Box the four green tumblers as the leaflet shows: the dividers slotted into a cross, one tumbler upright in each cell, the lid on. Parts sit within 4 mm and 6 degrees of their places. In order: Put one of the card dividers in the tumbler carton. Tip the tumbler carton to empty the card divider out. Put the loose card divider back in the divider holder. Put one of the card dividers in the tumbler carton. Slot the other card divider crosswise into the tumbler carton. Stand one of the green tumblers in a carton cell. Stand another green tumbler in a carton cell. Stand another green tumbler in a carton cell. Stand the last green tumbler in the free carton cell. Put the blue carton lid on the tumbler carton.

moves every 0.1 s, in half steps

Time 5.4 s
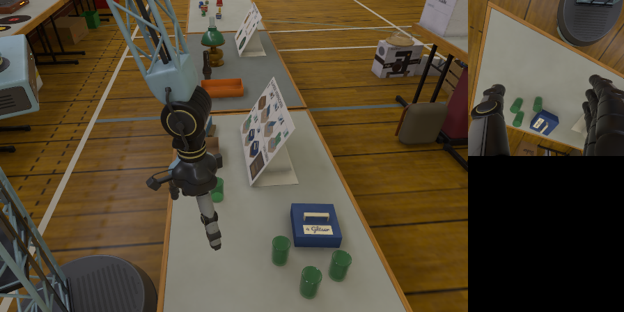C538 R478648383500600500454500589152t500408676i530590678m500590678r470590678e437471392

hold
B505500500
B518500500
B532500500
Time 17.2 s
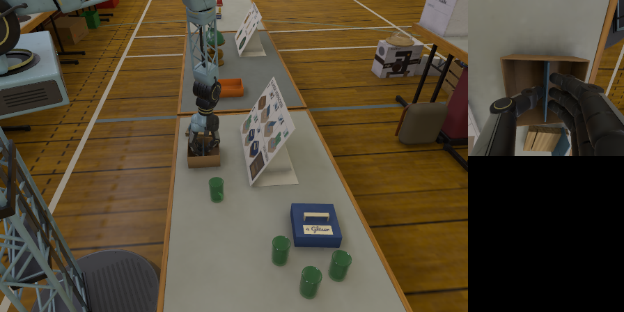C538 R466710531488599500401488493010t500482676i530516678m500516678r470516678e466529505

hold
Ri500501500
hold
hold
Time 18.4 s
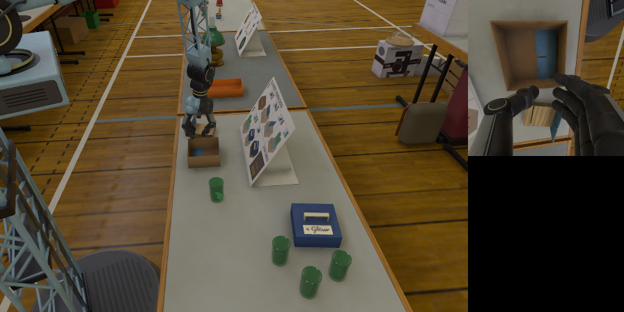C538 R459698548489599500401489502026t500474676i530523678m500523678r470523678e457519514

R458492606500514500500
R458492602500512500500
R462492595500512500500
R467494579500510500500
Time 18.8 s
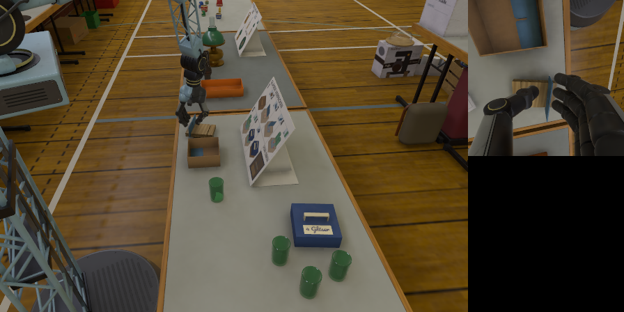C538 R452697567489599501401489511026t500474676i530524678m500523678r470523678e447521525

R476494563500508498500e460504537
R484496542e471504527
R491498527502502500500e485502514
R496498511502502500500e495502505
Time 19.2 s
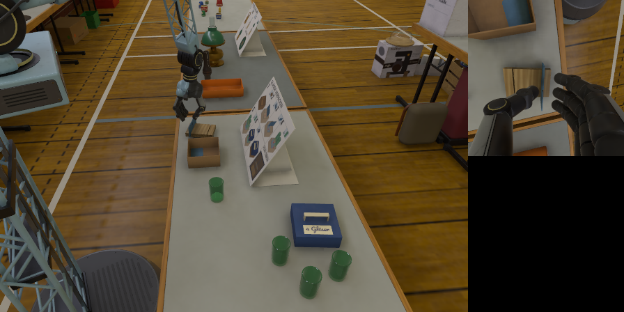C538 R448696578489599502402489515026t500474676i530524678m500523678r470523678e441522531

R500498502
hold
hold
R502512500t500503500i500498500m500498500r500498500
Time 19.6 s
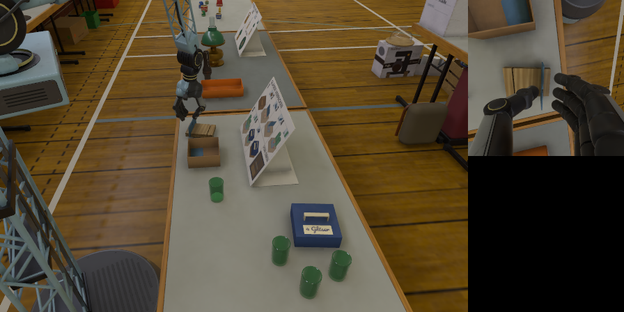C538 R448696578489599502402489515026t500474676i530523678m500523678r470523678e441522531

R502528500500502500500t500506500i500495500m500495500r500495500
R500544500i500495500r500495500
R498552498t500506500i500495500m500495500r500495500
R500542498t500506500i500495500m500495500r500495500
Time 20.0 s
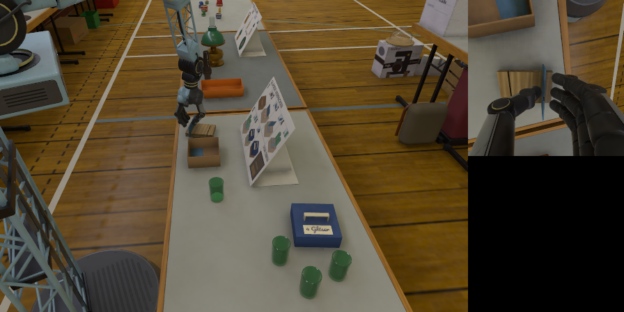C538 R448704578489599502402489516016t500480676i530519678m500519678r470519678e442529533

R500528498t500506500i500495500m500495500r500495500
Rt500506500i500494500m500495500r500494500
Rt500506500i500494500m500495500r500494500
R500500500t500506500i500494500m500495500r500494500
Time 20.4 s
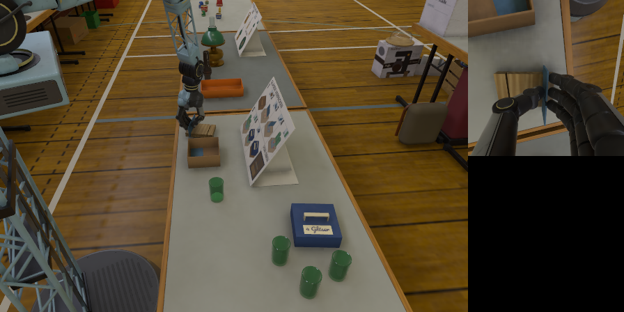C538 R448708578489599502402489516002t500487676i530512678m500512678r470512678e442533533

Rt500502500i500494500m500495500r500494500
Ri500499500m500495500r500499500
Rt500507497i500497498m500498499r500497498
Rt500513494i500495497m500497498r500495497
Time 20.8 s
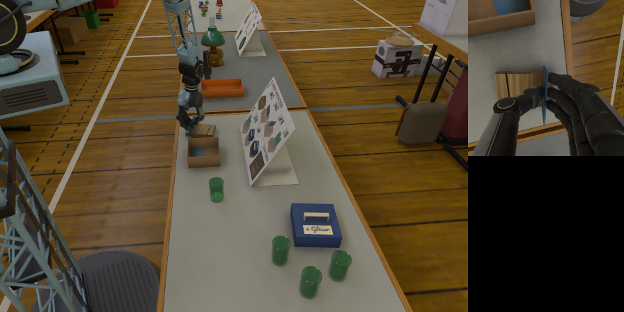C538 R448708578489599502402489516000t500487677i530510678m500510678r470510678e442533533

Rt500517492i500493497m500495497r500492497
R500496500i500493497m500494497r500492497
R500484500i500492497m500493497
R500470498500504500500
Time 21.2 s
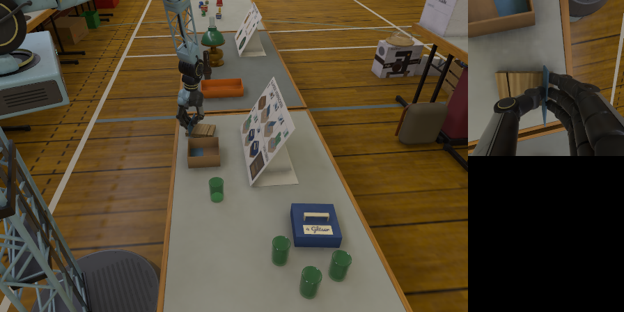C538 R448706578489599502402489516000t500489676i530510678m500510678r470510678e442532533

R501456492502518500500
R506448481502534500500
R512454459502546498500
R515468440504554499500
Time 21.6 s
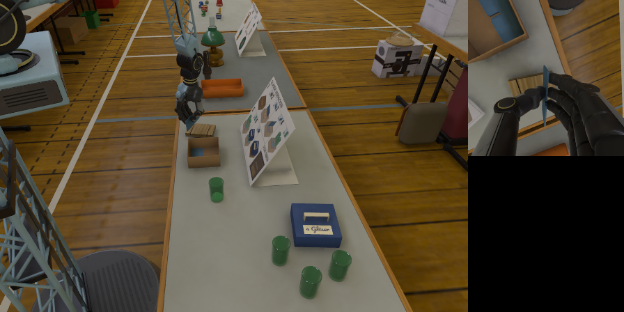C538 R449697574491599506408490537000t500489676i530510678m500510678r470510678e442521530

R518478428504556499500
R521480422504556499500
R521480422502554498500
R521482422503554496500
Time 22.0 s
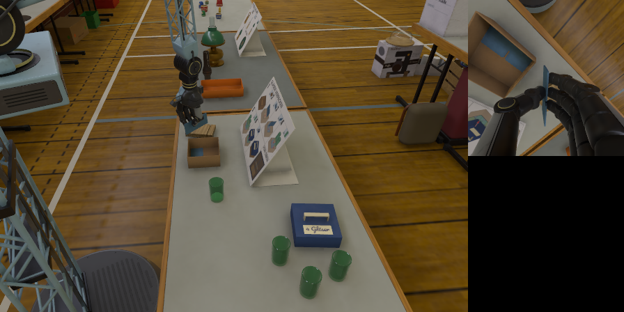C538 R453693558496599512430489571000t500489676i530510678m500510678r470510678e447512523

R521484421503556496500
R521484419501556496500
R518488424501552496500
R517496432501548496500
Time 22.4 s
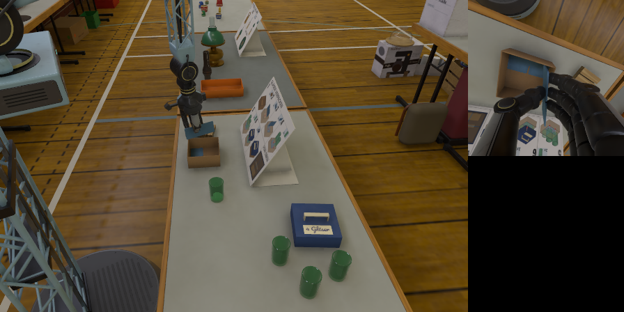C538 R458690541504599513464489593000t500489676i530510678m500510678r470510678e451507515

R514504446501542496500e523500474
R511508461500532498500
R506506477498522498500
R502504488498512498500
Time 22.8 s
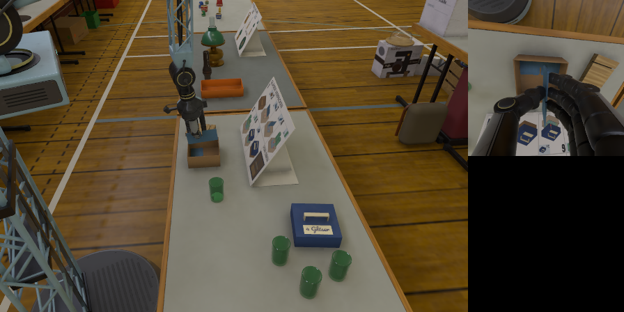C538 R461691532510599512489489599000t500489676i530510678m500510678r470510678e455507511

R499502496500506500500
R501502496
hold
hold
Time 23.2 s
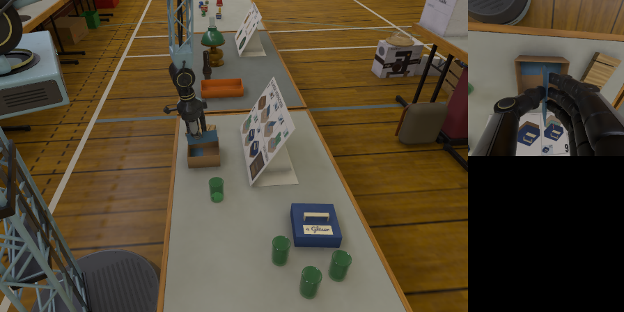C538 R461691531510599512491489599000t500489676i530510678m500510678r470510678e456508510

hold
R498500510500492500500
R494500521500484500500
R488500543500468500500
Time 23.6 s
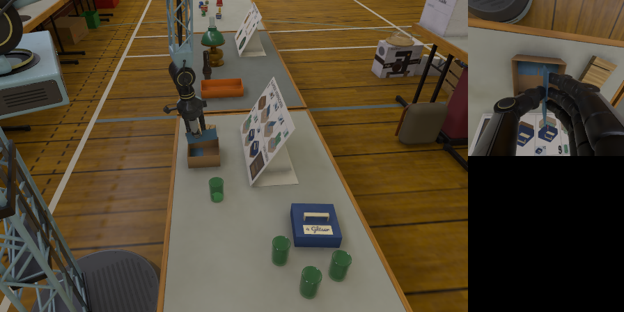C538 R460691534509599513483489598000t500489676i530510678m500510678r470510678e454508512

R482502562502454502500
R480504574502444502500
R479504579502440502500
R478502583502438502500
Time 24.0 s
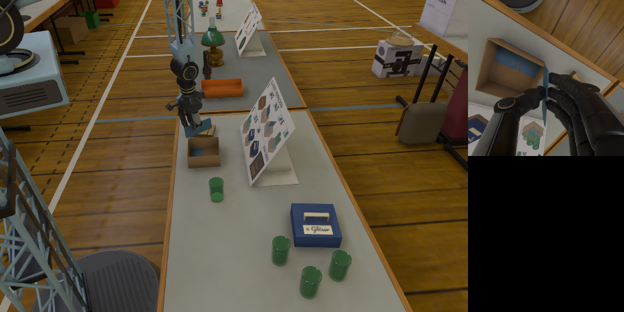C538 R455692551501599515444488582000t500489676i530510678m500510678r470510678e450509518

R478502583502438502500
R481506578500438502500
R482514574500438502500
R484524566499442504500
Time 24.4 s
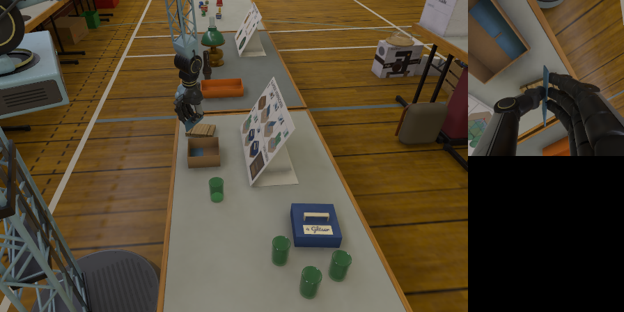C538 R451694567493599513413487548000t500489676i530510678m500510678r470510678e448514523

R487532557501446504500
R490534541502454502500e506550511
R493532529502466500500e499542514
R494522519500478500500e500530508
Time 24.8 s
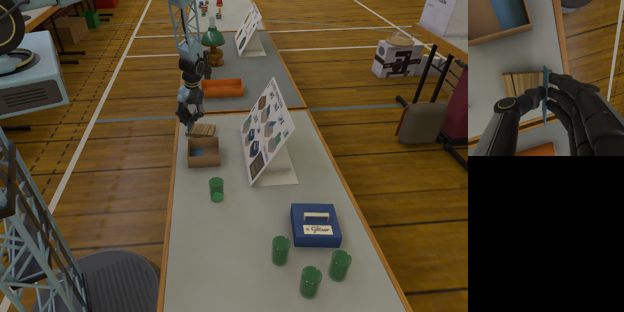C538 R448701576487599510403485520000t500489676i530510678m500510678r470510678e449525525

R496514509500488500500
R499506504502494500500
hold
hold
R500500500500500500500
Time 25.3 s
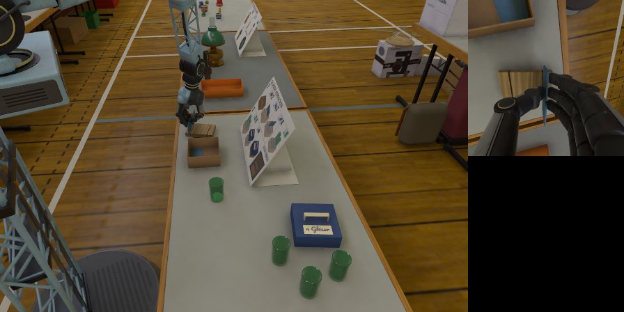C538 R448702577486599510402485516000t500489676i530510678m500510678r470510678e449528525

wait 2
R500502500
R500504502
R500504502498500500500
R502504500
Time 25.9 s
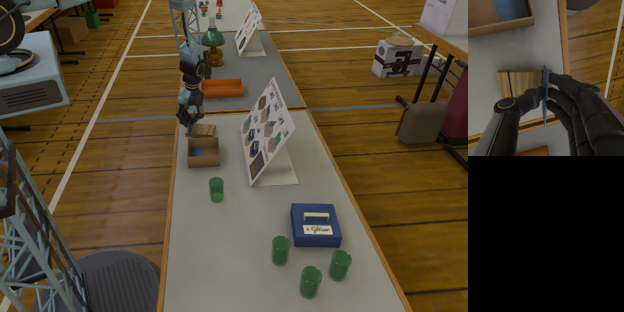C538 R448703577486599510402485516000t500489676i530510678m500510678r470510678e449528526

hold
R500504498
R500504500t500514494r500491496
R498506500
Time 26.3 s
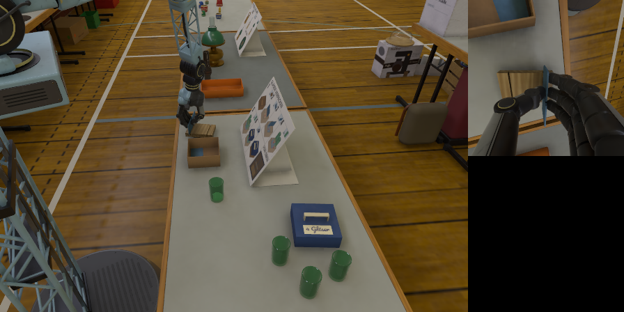C538 R448704577487599509402485516000t500489676i530510678m500510678r470510678e449529526

R498506500
R500506500
R500506500
R500506500
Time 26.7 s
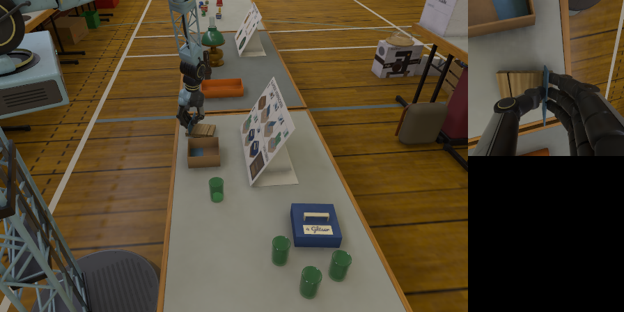C538 R448705577487599509402485516000t500489676i530510678m500510678r470510678e449530526

hold
hold
R498494498
R498486498
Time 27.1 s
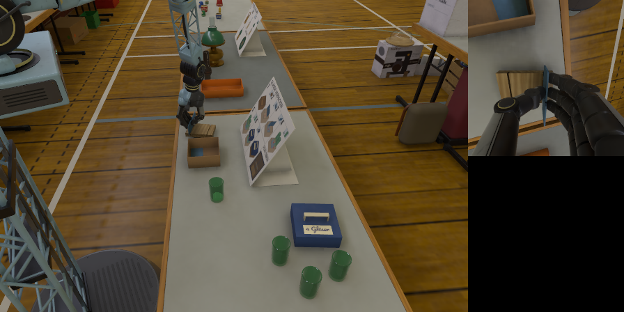C538 R448705577487599509402485516000t500489676i530510678m500510678r470510678e449530526

R498488500
hold
R500502500
R500504500
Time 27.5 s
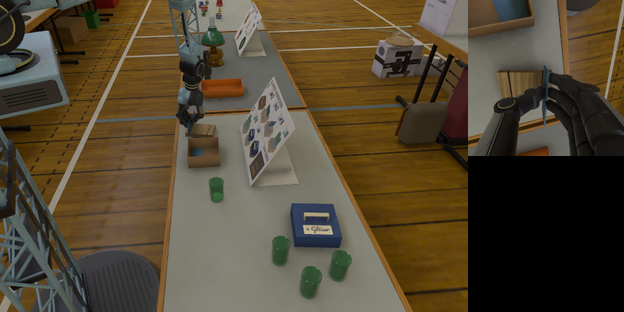C538 R448704577487599509402485516000t500489676i530510678m500510678r470509678e449529526

R500506500
R500506500
R500506500
R500506500
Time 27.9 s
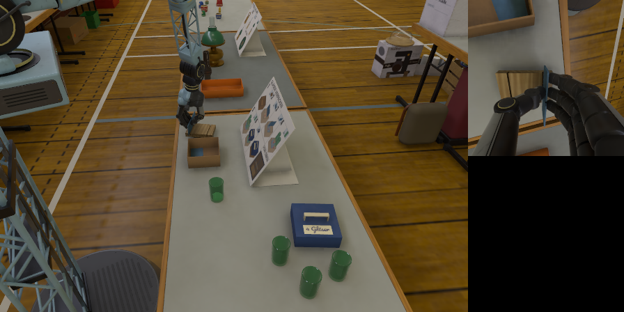C538 R448705577487599509402485516000t500489676i530510678m500510678r470509678e449530526

R500506500
R500506498
hold
hold
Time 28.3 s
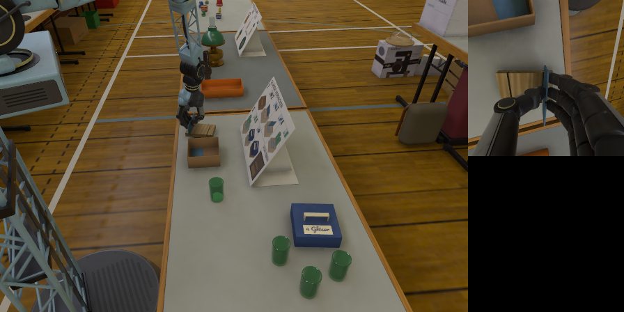C538 R448705577487599509402485516000t500489676i530510678m500510678r470510678e449530526

hold
R500494498
R500486498
R502488498
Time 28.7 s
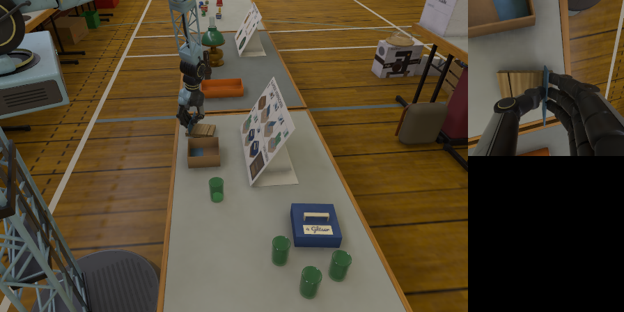C538 R448704577487599509402485516000t500489676i530510678m500510678r470509678e449529526

hold
R500502500
R500504500
R500506500
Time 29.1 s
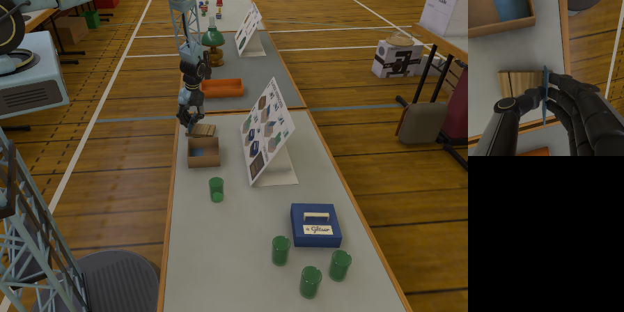C538 R449704577487599509402485516000t500489676i530510678m500510678r470509678e449529526

R500506500
R500506500
R500506500
R500506500
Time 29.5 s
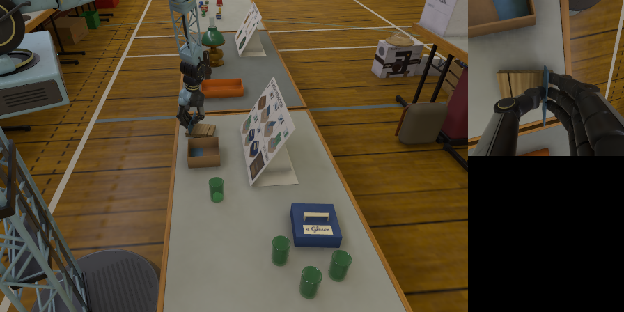C538 R449705577487599509402485516000t500489676i530510678m500510678r470509678e449530526

R500506500
hold
hold
hold
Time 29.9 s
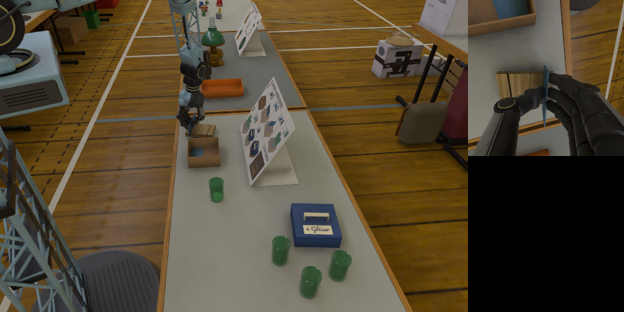C538 R449706577487599509402485516000t500489676i530510678m500510678r470510678e449531526

R500500502494500501500
R501502506487500502500
R500504508489500502500
R500504502
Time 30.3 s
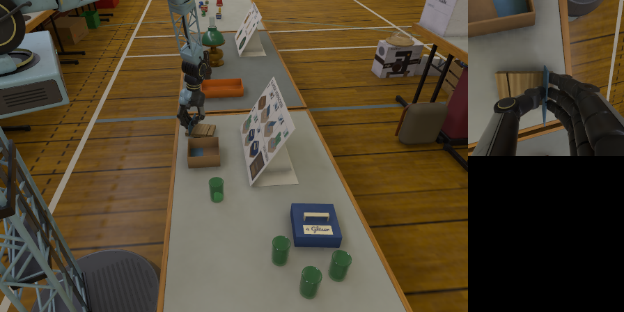C538 R449707578485599503402485516000t500489676i530510678m500510678r470510678e447533529

R502502498498500500500
R500500498
hold
hold
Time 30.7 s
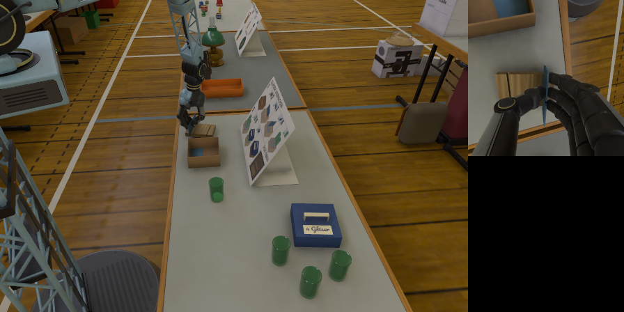C538 R449707578486599502402485516000t500489676i530510678m500510678r470510678e446533529

hold
R500504500
R500510500
R500510500
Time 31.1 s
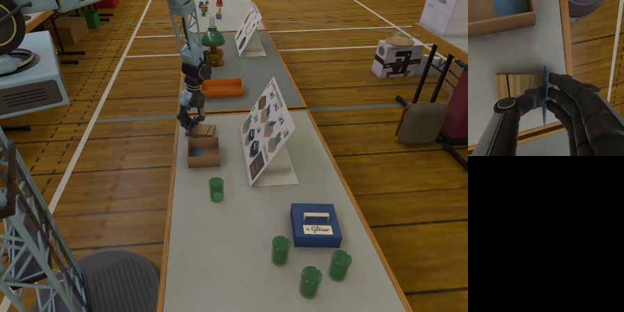C538 R449708578486599502402485516000t500489676i530510678m500510678r470510678e446534529

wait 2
Rt500511496i500494498m500495498r500494498
Rt500504498i500498499m500498499r500498499
Rt500499500i500501500m500501500r500501500
hold
Rt500499500i500501500m500501500r500501500
Ri500501500m500501500
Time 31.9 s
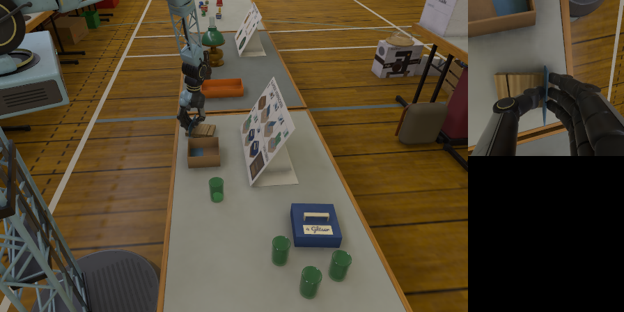C538 R449708578486599502402485516001t500487676i530511679m500511678r470511678e447535530

Rt500497500i500503500m500503500r500503500
Rt500492500i500506500m500506500r500506500
Rt500489499i500508500m500509500r500509500
Rt500492500m500507500r500507500
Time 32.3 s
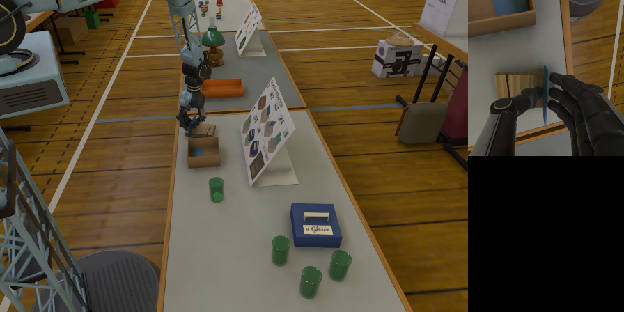C538 R449708578486599502402485516012t500481676i530516678m500517678r470516678e446535530

Rt500496500m500504500
Rt500499500
hold
hold
R500488500t500497500i500503500m500503500r500503500
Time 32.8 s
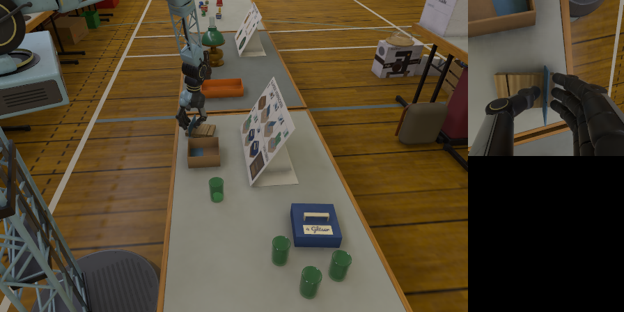C538 R449708578486599502402485516020t500477676i530520679m500520678r470520678e446535530

R500476500
R500458500
R500448498
R500454498
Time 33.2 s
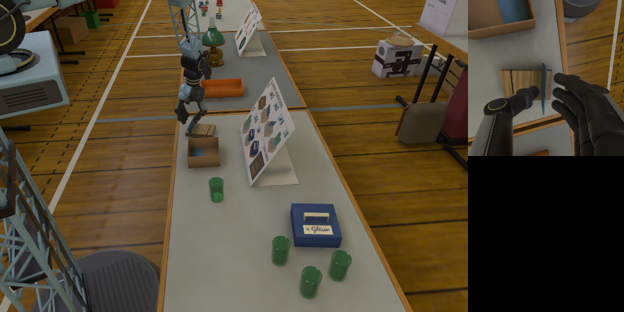C538 R449701578486599502402486516025t500475676i530523679m500523678r470523678e446527528

R500468500
R500484500
hold
hold
hold
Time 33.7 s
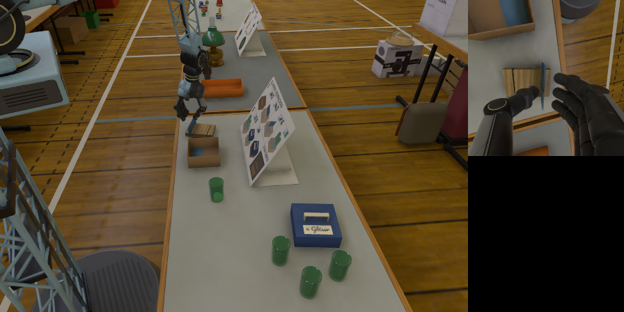C538 R449696578486599502402486516026t500474676i530523679m500523678r470523678e446523527

R503500494504506499500t500497500i500503500m500503500r500503500
R507498487511516496500
R511496472520530492500
R515494462527542487500
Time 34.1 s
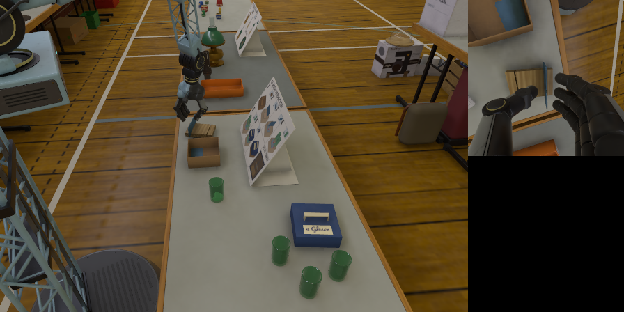C538 R450696575490599511405487527030t500472676i530525679m500526678r470526678e448520525

R516494458530548483500
R516496458528550481500e497480495
R516496458527550477500
R516496458526552472500
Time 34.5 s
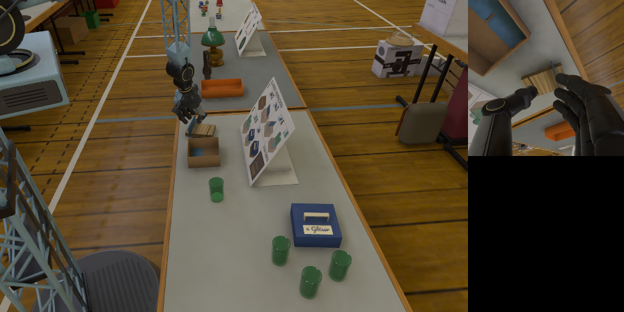C538 R454695567511594531419491557031t500472676i530526679m500526678r470526678e447516524

R516496456524554470500
R517498454522554468500e468534541
R519500453519554465500
R521504455515556462500
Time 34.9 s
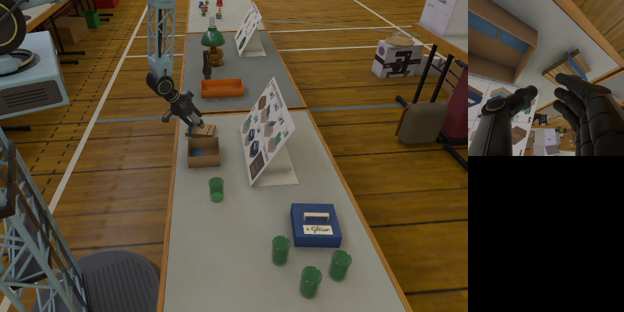C538 R459694557544583535445494584031t500472676i530526679m500526678r470526678e441522531

R515506462511554461500
R512510468507552463500e438572560
R511510476502546466500e444572549
R506512481501538472500
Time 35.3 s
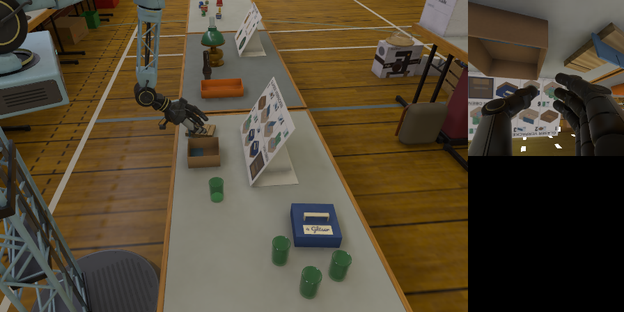C538 R463695550571568520475498597031t500471676i530526679m500526678r470526678e430535542

R502510488500526480500
R501506492499518486500
hold
hold
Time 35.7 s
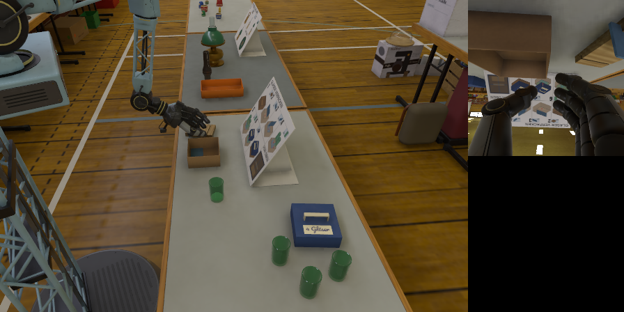C538 R464696547581558507492500600031t500471676i530526679m500526678r470526678e426542546

hold
hold
R500510502
R499522504
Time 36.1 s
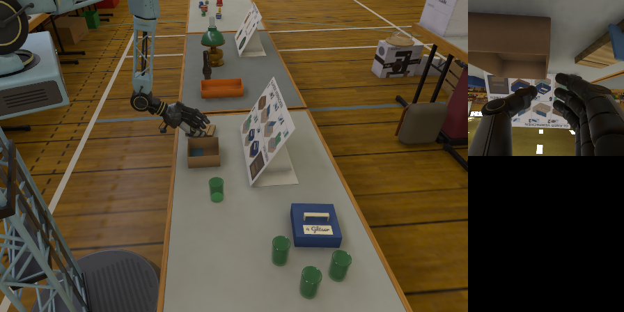C538 R464698548582558506492500600031t500471676i530526679m500526678r470526678e425543546

R499538504
R500552502
R500552500
R498546498500500500500
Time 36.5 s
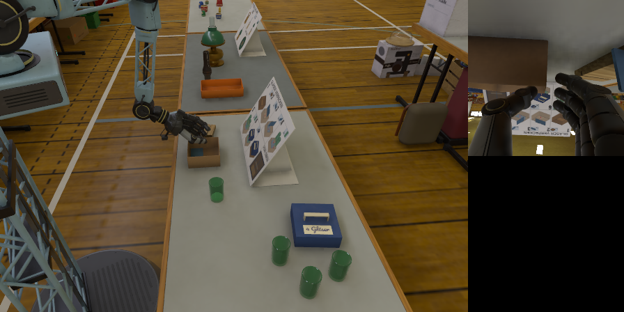C538 R464708548582557506492500600031t500471676i530526679m500526678r470526678e424552547

R498532498
R500520500
hold
hold
